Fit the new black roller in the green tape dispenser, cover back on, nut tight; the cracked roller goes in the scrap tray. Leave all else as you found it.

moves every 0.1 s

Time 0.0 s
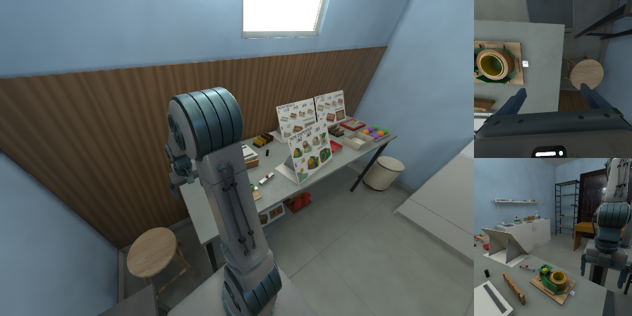C539 R446640364500600500421500438110e487527309 E462539

hold
E491504
E469513
E437527
E402542
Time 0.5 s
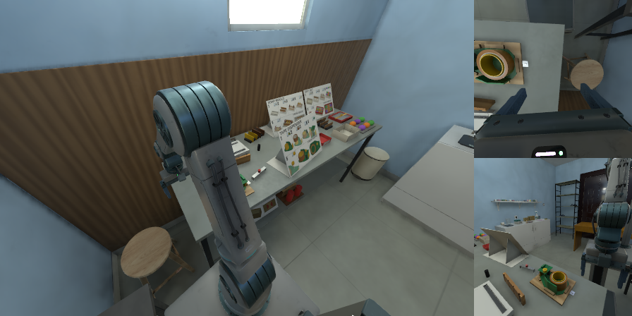C541 R433640359500600500428500431110e480526307 E457542

E374554
E357561
E353563
E362559
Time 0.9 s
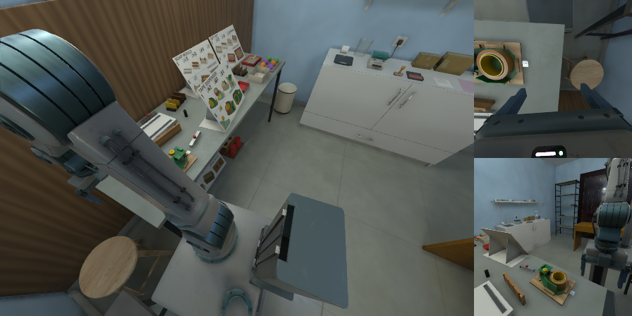C554 R376635308500600500474500403110e442522289 E425555

E383550
E416536
hold
hold
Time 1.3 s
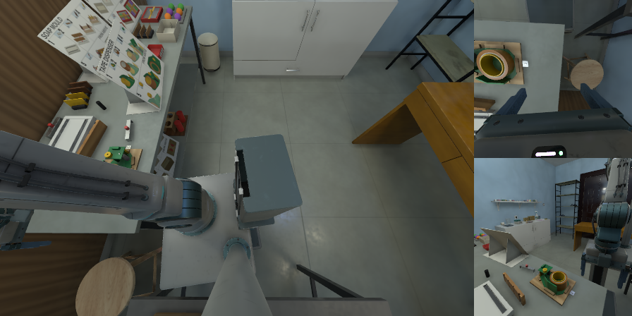C565 R356633255500600500516500401110e425519264 E402565

hold
hold
hold
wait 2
B499500501
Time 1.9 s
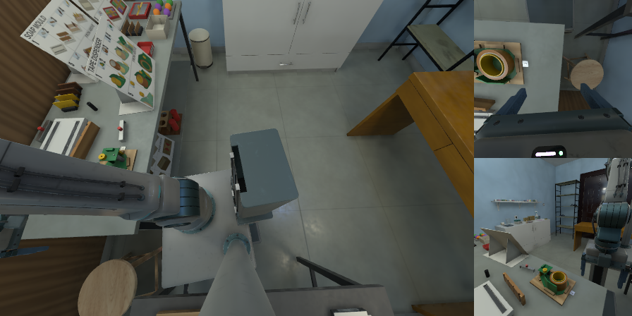C565 R356633252500600500518500402110e424519263 E400566

B497500504
B493500510
B488500517
B484500524
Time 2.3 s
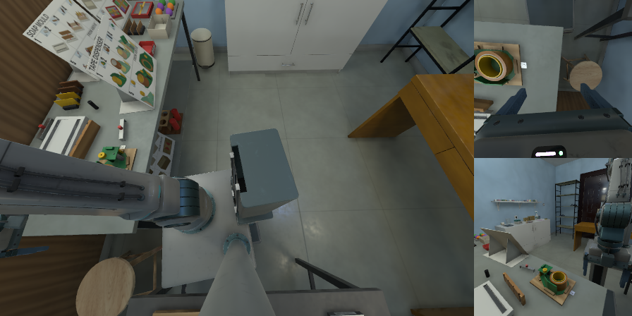C565 R356633252500600500518500402110e424519263 E400566

B480499529
B475499535
R501500499 B471499540
B467499544
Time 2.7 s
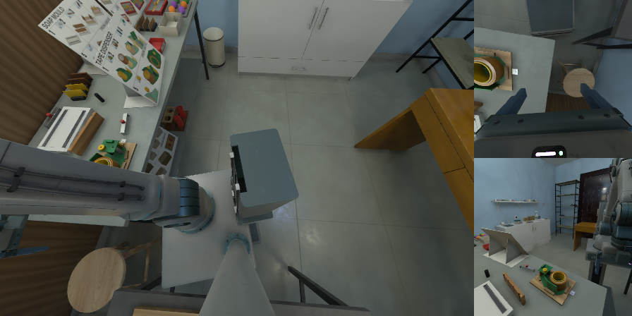C565 R356633251500600500518500402110e424519263 E400566

B463498551
B459498556
B456497561
R500499500 B453497563
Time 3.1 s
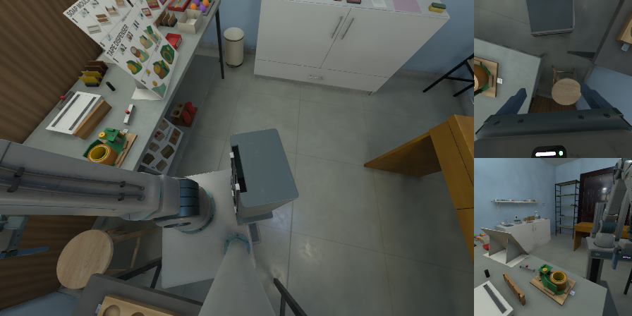C565 R356633251500600500518500402110e424519263 E400566

B450497568
B447497571
B445496576
R500500500 B443495580
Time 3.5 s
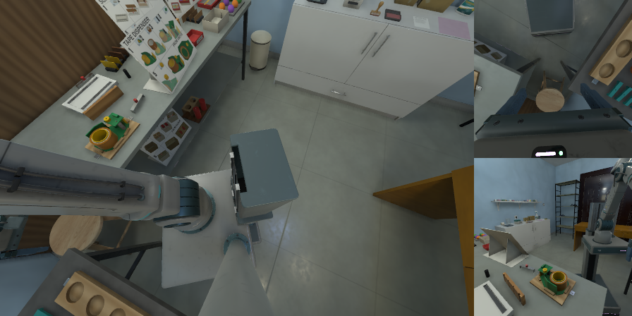C565 R356632251500600500518500402110e424519263 E400566

B440495582
B438495583
B437495584
B436494587
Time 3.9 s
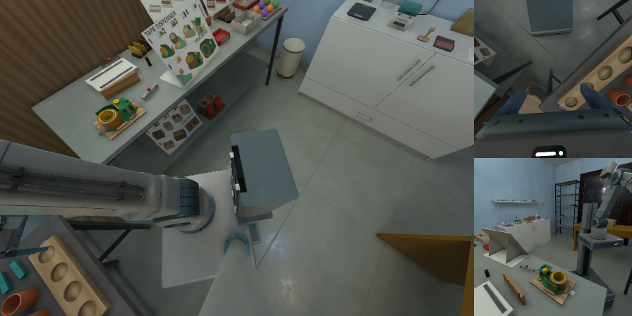C565 R356632251500600500518500402110e424519263 E400566

R500500500 B435494589
R501500500 B434494589
B434494588
B434494589
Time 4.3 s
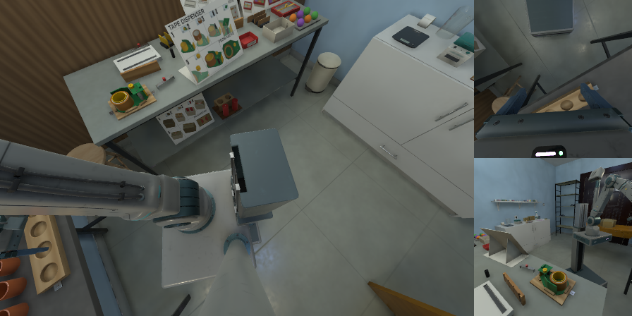C565 R356633251500600500518500402110e424519263 E400566

B435494589
B436494588
B436494586
B437494584
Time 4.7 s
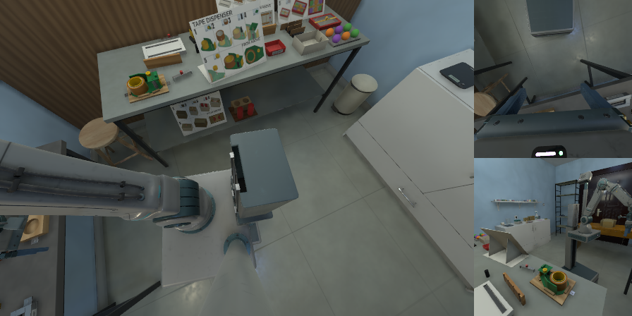C565 R356633251500600500518500402110e424519263 E400566

B439495582
B441495579
B443495577
B445495575
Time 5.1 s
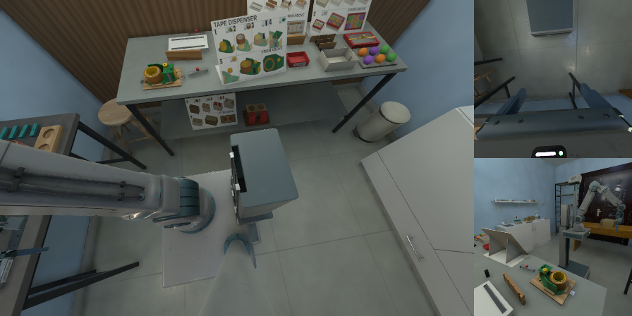C565 R356633251500600500518500402110e424519263 E400566

B448495570
R499500501 B451496565
B454496559
B457497554
